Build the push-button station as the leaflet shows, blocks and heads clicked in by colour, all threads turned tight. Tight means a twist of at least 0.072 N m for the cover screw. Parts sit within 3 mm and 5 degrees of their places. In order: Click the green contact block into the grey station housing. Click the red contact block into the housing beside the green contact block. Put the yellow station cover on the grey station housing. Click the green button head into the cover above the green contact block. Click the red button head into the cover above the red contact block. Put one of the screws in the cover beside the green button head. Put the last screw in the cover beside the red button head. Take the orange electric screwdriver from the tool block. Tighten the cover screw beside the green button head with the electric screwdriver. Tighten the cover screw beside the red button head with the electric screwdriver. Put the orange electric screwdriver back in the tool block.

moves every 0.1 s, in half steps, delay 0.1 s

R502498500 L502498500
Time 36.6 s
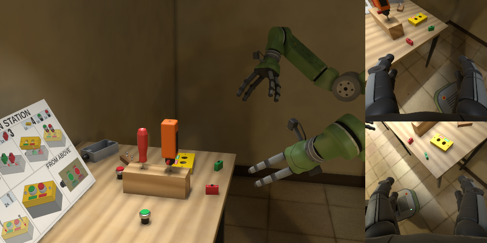C518 R568592603461577449438518576126t518426647i518574647m482574647r482426647e648583598 L562610487464560572586490551126t518574647i518426647m482426647r482574647e647595481

L485492501
L458480504t500499500i500501500m500501500r500499500
R502500498 L436466522487504503500t500494500i500506500m500506500r500494500
L427454548472510508500t500488500i500512500m500512500r500488500
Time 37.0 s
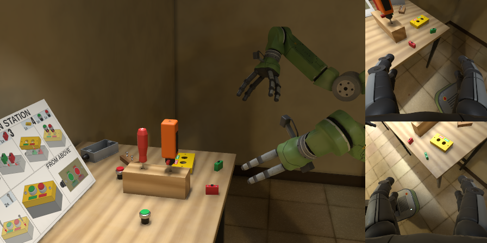C518 R568592603461577449438518576126t518426647i518574647m482574647r482426647e648583598 L555608489465561571586491550126t518573647i518427647m482427647r482573647e643595479

L434450570459516512500t500488500i500512500m500512500r500488500
L447450587448522516500t500491500i500511500m500511500r500489500
L456458595445528517500t500494500i500511500m500511500r500489500
L460474596448534514500t500495500i500511500m500511500r500489500
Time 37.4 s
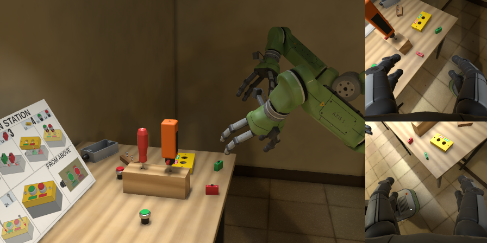C518 R568593603462577450438518576126t518426647i518574647m482574647r482426647e648583598 L541598504467579553592514536103t518560647i518441647m482441647r482559647e629590478

L460488594453540511500t500495500i500511500m500511500r500489500e420472549
L461502590456546507500t500494500i500511500m500511500r500489500e421472555
Re498498502 L459514588459548500500t500493500i500511500m500511500r500489500e422470561
L460526586462550494500t500492500i500511500m500511500r500489500
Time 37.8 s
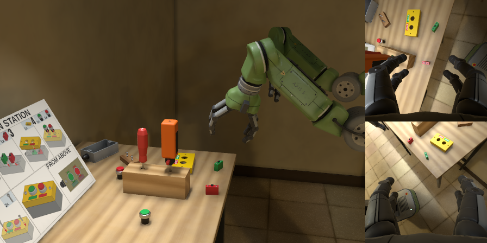C518 R568593603461577450438518576126t518426647i518574647m482574647r482426647e648583598 L532598524475592531596527498083t518553647i518454647m482454647r482546647e612584488

L463538582463550490500t500491500i500512500m500512500r500488500
L465546579464550486500t500491500i500512500m500512500r500488500
L472544568470544486500t500491500i500512500m500512500r500488500
L479534551478534487500t500490500i500512500m500512500r500488500
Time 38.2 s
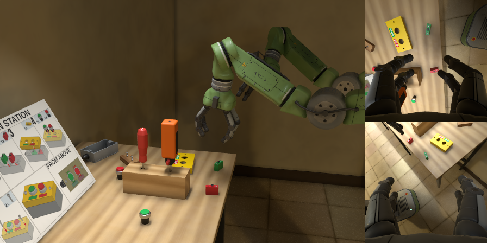C518 R568593603461577450438518576126t518426647i518574647m482574647r482426647e648583598 L524607542493599511589511457059t518542647i518467647m482467647r482533647e596575503

L487524532485524493500t500488500i500506500m500506500r500494500
L492514519493516496500t500488500i500506500m500506500r500494500
L498508510496508497500t500488500
L501504504498504500500t500494498i500512497m500512497r500488497
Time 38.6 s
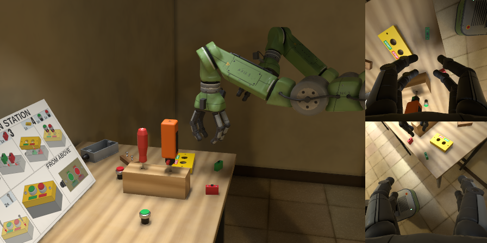C518 R568593603461577449438518576126t518426647i518574647m482574647r482426647e648583598 L521612549500600501581500442036t518529647i518476647m482476647r482524647e588568512

Lt500481492i500529487m500529487r500471487
Lt500496499i500505499m500505499r500496499
L502498498500500500500t500501502i500491503m500491503r500509503
hold
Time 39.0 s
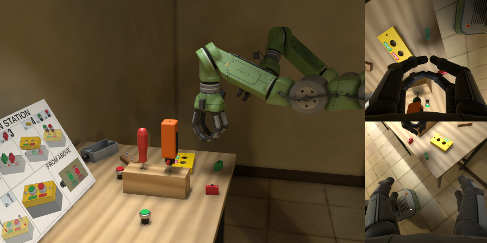C518 R568593603461577449438518576126t518426647i518574647m482574647r482426647e648583598 L521612549500600500581500441007t518516643i518493642m482492642r482509642e587568513

L502498498
hold
hold
L505496497
hold
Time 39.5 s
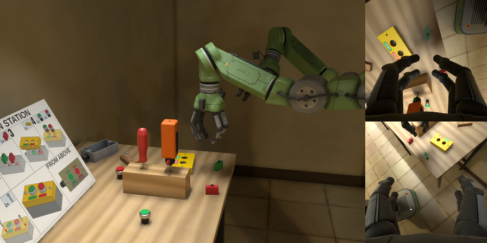C518 R568593603461577449438518576126t518426647i518574647m482574647r482426647e648583598 L521612549500600500581500441027t518522647i518479647m482479647r482521647e587568513

hold
L504500499
L509510506
L516522513500498500500
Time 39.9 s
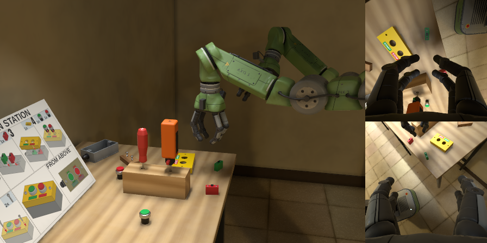C518 R568593603461577449438518576126t518426647i518574647m482574647r482426647e648583598 L521612549500600500581500441027t518522647i518478647m482478647r482521647e587568513

L520534521500496500500
L523542527500496500500
L527544528500496502500
L525542528500496502500
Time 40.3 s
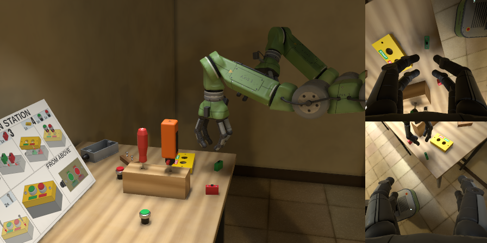C518 R568593603461577449438518576126t518426647i518574647m482574647r482426647e648583598 L525621555500600500582500443027t518522647i518478647m482478647r482521647e590572515

L522534523500496500500
L515524515
L511516508
L507508506
